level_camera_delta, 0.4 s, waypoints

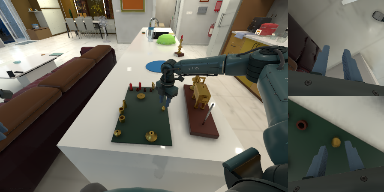R 113 419 473, 1 100 0, 63 0 -78, 35. L -522 364 243, -1 100 -1, 59 0 -80, 27. Base. Head -22 38. Camera 486, 0 62 79, 100 0 0

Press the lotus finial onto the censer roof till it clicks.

R497502498500500500500 L500500500501500500500 B500500500
